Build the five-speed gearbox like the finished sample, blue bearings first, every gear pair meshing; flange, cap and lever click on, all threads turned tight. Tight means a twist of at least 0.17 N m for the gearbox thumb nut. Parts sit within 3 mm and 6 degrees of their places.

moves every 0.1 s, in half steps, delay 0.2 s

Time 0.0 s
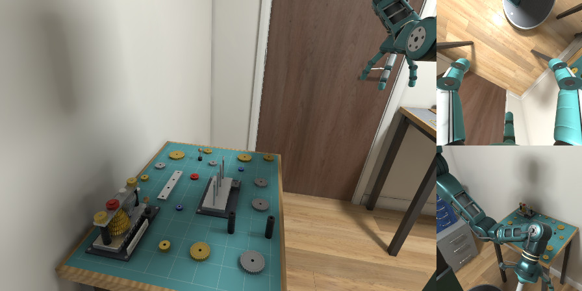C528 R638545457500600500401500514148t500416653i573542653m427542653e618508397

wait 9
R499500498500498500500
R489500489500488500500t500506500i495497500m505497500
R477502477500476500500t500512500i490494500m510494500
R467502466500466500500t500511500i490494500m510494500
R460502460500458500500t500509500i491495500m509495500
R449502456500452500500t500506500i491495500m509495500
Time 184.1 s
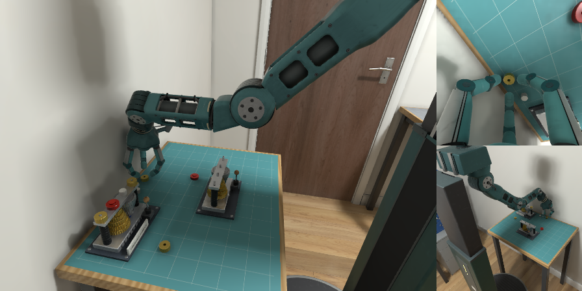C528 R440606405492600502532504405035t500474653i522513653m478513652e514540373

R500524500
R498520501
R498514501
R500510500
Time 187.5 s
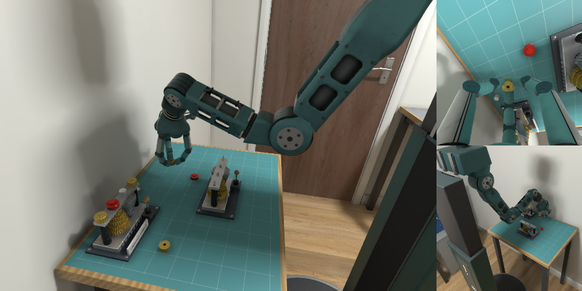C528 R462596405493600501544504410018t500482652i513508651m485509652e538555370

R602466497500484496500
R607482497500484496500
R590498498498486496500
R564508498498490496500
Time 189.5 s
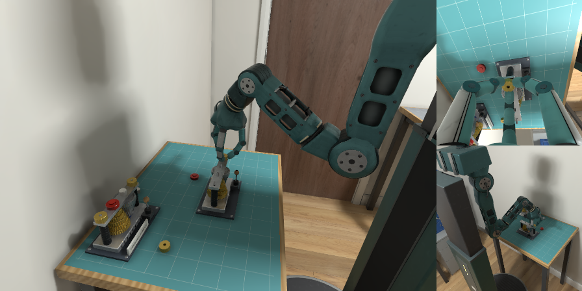C528 R501589403493600499562504422018t500482652i513508652m485509652e568562361

Ri490493495
Ri491493495
Rt500509496i493495496m509494495
R500500500t500503499i497498499m503498499
Rt500499500i501500500m499500500
R500498500t500499500m499501500
R499494498t500498500i502501500m498501500
R496476495t500498500i502501500m498501500
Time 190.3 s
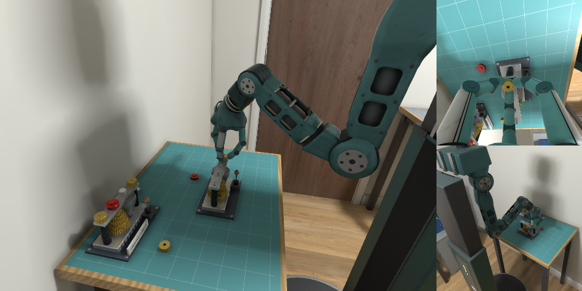C528 R502589403492600499562504422020t500481652i514508652m484509653e568562361

R491458484t500495500i506503500m495503500
R475464454501500497500i506503500
R457482422i505503500
R449498407500500496500
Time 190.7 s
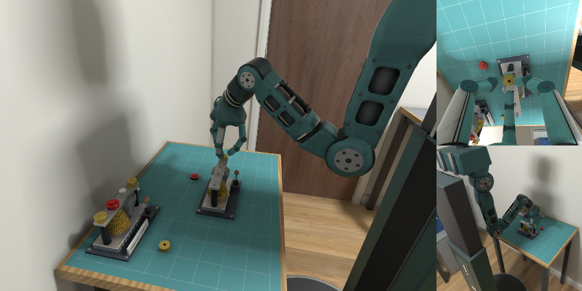C528 R501585402492600499562504422024t500479652i516509652m482510653e566562362

R447506403i502501501
R445514404499500498500
R447522407499500498500
R449534408498500496500
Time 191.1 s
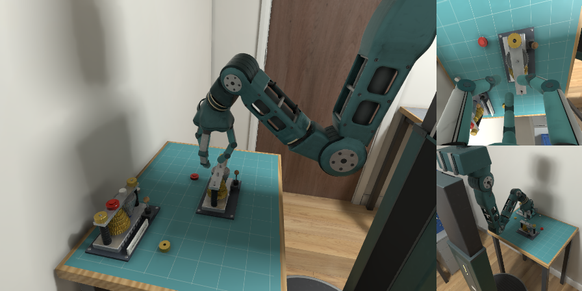C528 R491583383495600500562503422034t500475653i521512652m478513653e560561362

R453542411498500496500
R453548413
R454552415499500498500
R454552415
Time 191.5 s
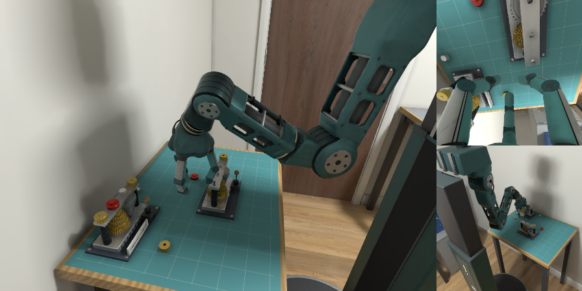C528 R480589364498600500562502422035t500475653i522513653m478513653e551560358

R457552421499500498500
R469550446
R484544472499500498500
R496528491
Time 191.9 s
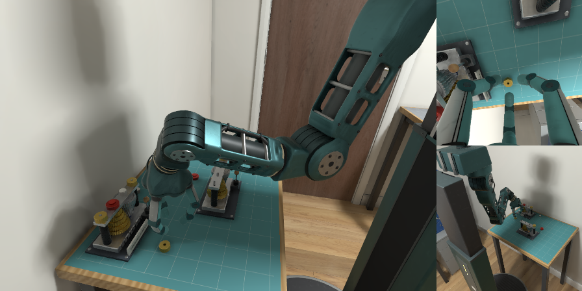C528 R470601346499600500562501422035t500475653i522513653m478513653e543557351

R499508498
hold
hold
R500512500
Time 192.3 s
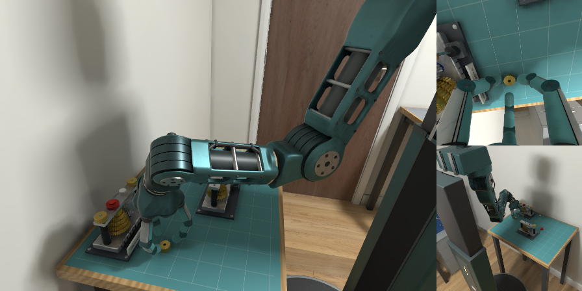C528 R468607342500600500562500422035t500475653i522513653m478513653e541556350

R500524500
R500526500
R500518500
R500510500
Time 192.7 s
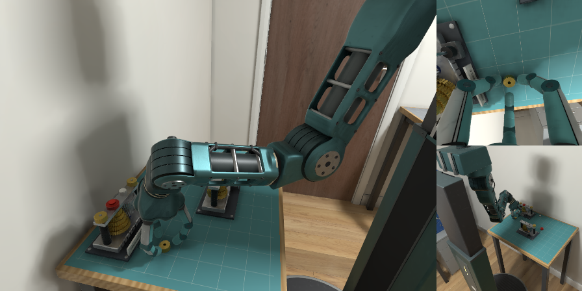C528 R468609342500600500562500422035t500475653i522513653m478513653e541556350

R500506500
hold
hold
Rt500505500i495497500m504498500
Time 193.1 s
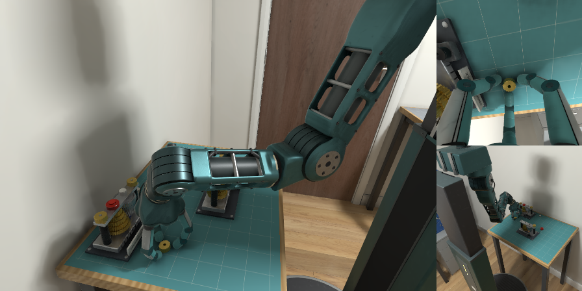C528 R468612342500600500562500422035t500475652i522513653m478513652e541556350

hold
Rt500505500m504497500
Rt500505500i494497500m505497500
R498504501t500505500i495497500
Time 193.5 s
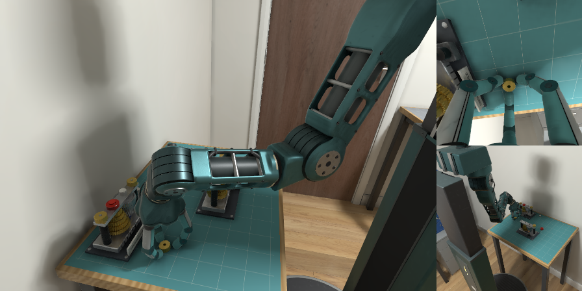C528 R468612342500600500562500422028t500479653i520512653m481511653e541556350

Rt500505500i494497500m505497500
Rt500500499i494496499m501500500
Rt500499499i494496499
Rt500504499i496497498m504498498
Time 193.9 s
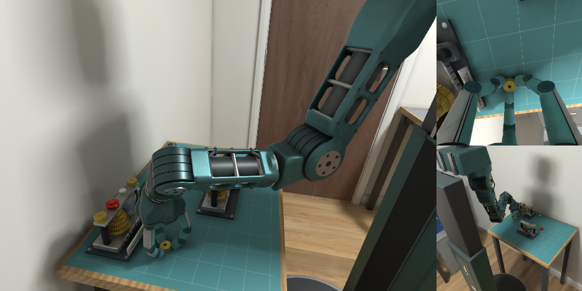C528 R468611342500600500562500422022t500483653i518510653m483510653e541556350

Rt500509497i492495495m510494495
Rt500513495i487492492m515491492
Rt500512494i486491492m516491491
Rm515491492
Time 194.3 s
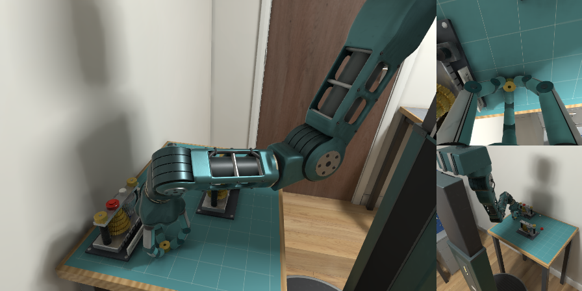C528 R468612342500600500562500422019t500484653i516509653m484509653e541556350

hold
hold
R504482505500494500500
R509460511500490500500
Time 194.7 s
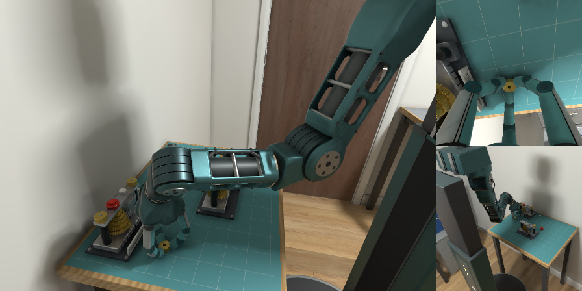C528 R468612342500600500562500422018t500484652i515509652m485509652e541556350

R526444531500484500500t500508497i491495496m511493495
R544440549500480500500m511493495
R553436560500476500500t500509496i489494495m512492494
R553436560500476500500t500511495i488493494m514491493
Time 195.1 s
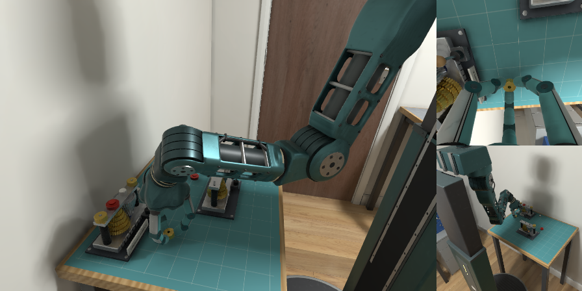C528 R472603346500600500569500428018t500484652i515509652m484509653e545558352

R551436561500476500500t500512495i486492493m515490492
R551440561502476499500m515490492
R554454564502476499500m515490491
R557470565501476497500m515490492
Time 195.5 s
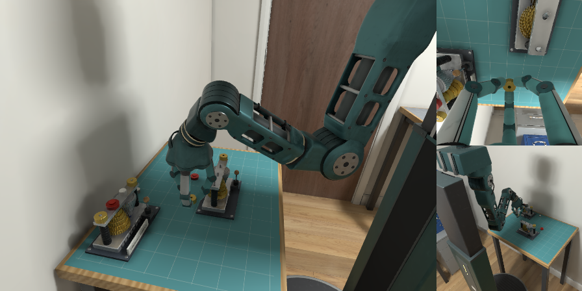C528 R483589359499600500581500441018t500484653i515509652m484509653e555561358

R546490555499480498500t500512494m515490492
R530504535500488500500m515490492
R516508517502494499500t500510495i489494494m513491493
R504504505t500508496i491495496m510492494
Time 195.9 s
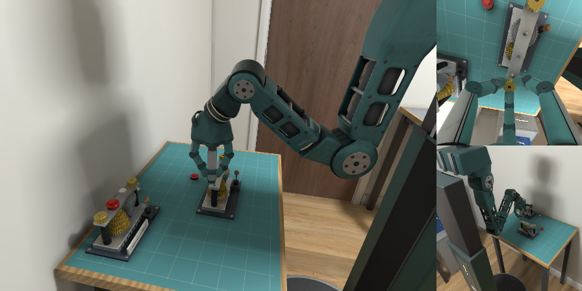C528 R494584371500600499589500454018t500484653i515509652m484509653e564562361

Rm511492494
Rm511492494
Rm511492494
R498500501m511492494 B499500500
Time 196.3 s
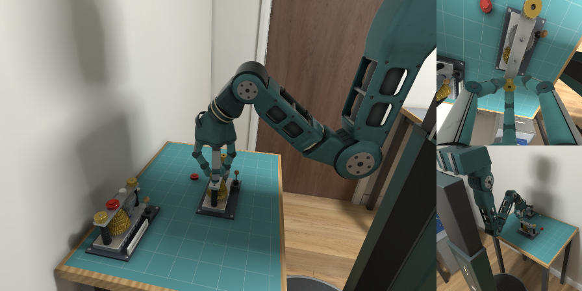C528 R495585373500600500590500456018t500484653i515509653m484509653e567562361

R494500500m511491494 B498500500
R492500501m511491494 B496500500
R490498502m511491494 B495500500
R488498503m511491494 B493500500
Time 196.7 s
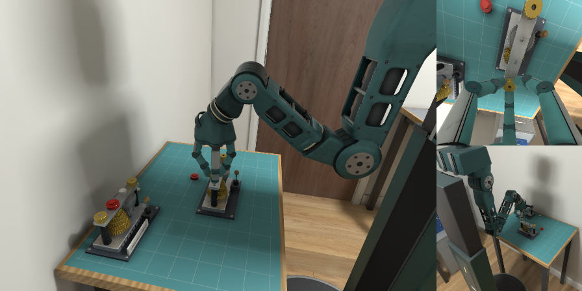C528 R494585373500600500590500456018t500484652i515509653m484509653e567562361

R484500504m511491494 B491500500
R482500503m511491494 B490500500
R480498504m511491494 B489500500
R476498504i491495496m511491494 B488500500
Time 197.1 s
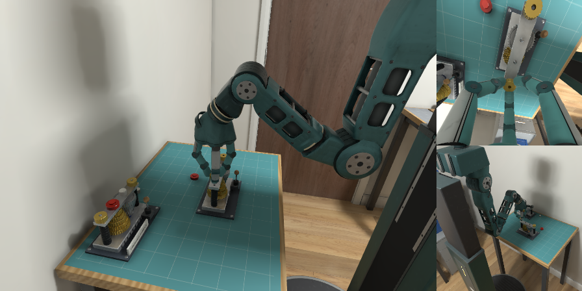C528 R495585373500600500590500456018t500484652i515509653m484509653e567562360

R474500504m511491494 B487500500
R473500507m511491494 B486500500
R471500508m511491494 B485500500
R470498506m511491494 B484500500
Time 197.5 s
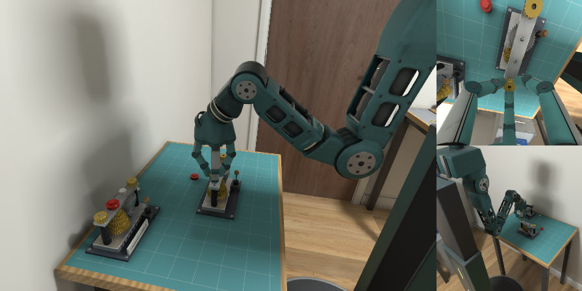C528 R494585373500600500590500456019t500484652i516509653m484509653e567561360

R470498506m511491494 B484500500
R468500507i491495496m511491494 B483500500
R468500507m511491494 B483500500
R467500505m511491494 B483500500
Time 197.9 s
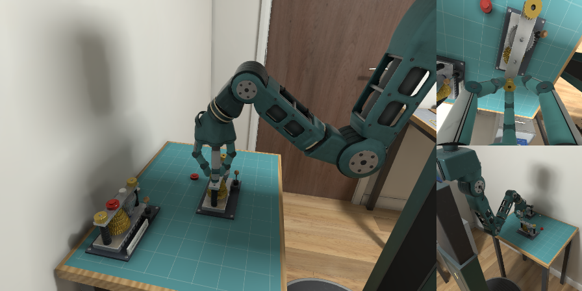C528 R495585373500600500590500456019t500484652i516509653m484509653e567560359

R466500506m511491494 B484500501
R468500507m511491494 B484500501
R468498507t499509496m511491494 B484500500
R470500506m511491494 B484500500
